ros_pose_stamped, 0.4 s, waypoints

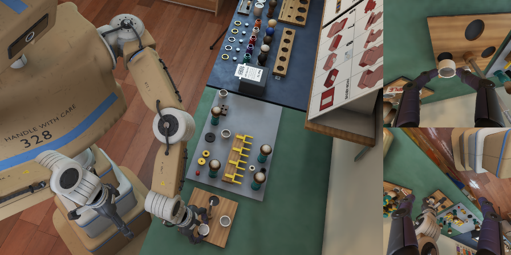R 325 0 273, 6 21 -98, -97 25 0, 126, tips 0 -74 146, 0 74 147. L 479 186 62, 28 34 -90, -48 86 17, 32, tips 0 25 145, 0 -24 146. Base. Camera 661 -63 1151, -39 38 -84, 66 75 2
right_pose: {position: {x: 0.3251, y: 0.0003, z: 0.2727}, orientation: {x: -0.609, y: 0.785, z: 0.067, w: 0.088}}
right_gripper: {position: 0.1261}
right_thumb: {thumb_x: 0.0000, thumb_y: -0.0745, thumb_z: 0.1461}
right_index: {index_x: 0.0000, index_y: 0.0737, index_z: 0.1467}
left_pose: {position: {x: 0.4788, y: 0.1858, z: 0.0617}, orientation: {x: -0.230, y: 0.947, z: 0.135, w: 0.182}}
left_gripper: {position: 0.0323}
left_thumb: {thumb_x: 0.0000, thumb_y: 0.0247, thumb_z: 0.1454}
left_index: {index_x: 0.0000, index_y: -0.0242, index_z: 0.1463}
base: {forward: 0.0000, left: 0.0000, turn_left: 0.000}

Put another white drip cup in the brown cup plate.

right_thumb: {thumb_x: 0.0000, thumb_y: -0.0744, thumb_z: 0.1461}
right_index: {index_x: 0.0000, index_y: 0.0736, index_z: 0.1468}
left_pose: {position: {x: 0.4779, y: 0.1869, z: 0.0610}, orientation: {x: -0.230, y: 0.947, z: 0.134, w: 0.179}}
left_gripper: {position: 0.0181}
left_thumb: {thumb_x: 0.0000, thumb_y: 0.0169, thumb_z: 0.1434}
left_index: {index_x: 0.0000, index_y: -0.0115, index_z: 0.1430}
base: {forward: 0.0003, left: -0.0001, turn_left: 0.000}
